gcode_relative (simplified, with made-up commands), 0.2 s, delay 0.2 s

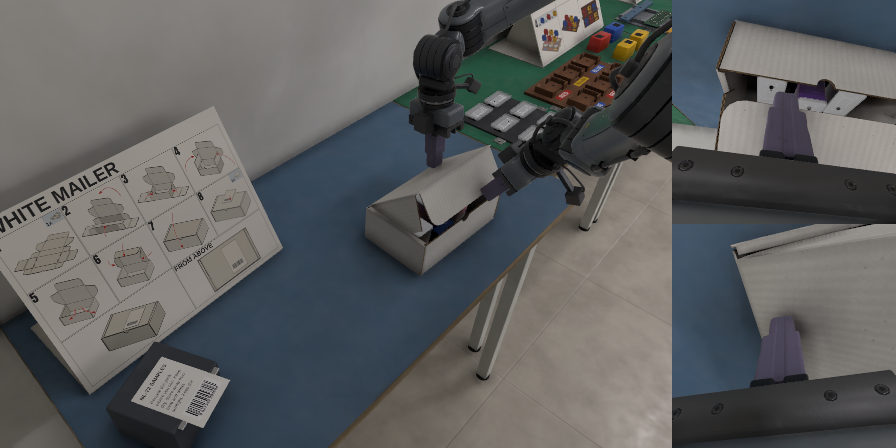R 380 -57 927, -10 7 -99, -81 57 12, 0. L 269 17 926, 43 -30 -85, 57 82 -1, 0. Base. Camera 375 836 1563, 17 -71 -68, -97 -23 0

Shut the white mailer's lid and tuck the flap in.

T2 G91 G1 X-0.2 Y0.3 Z-0.6
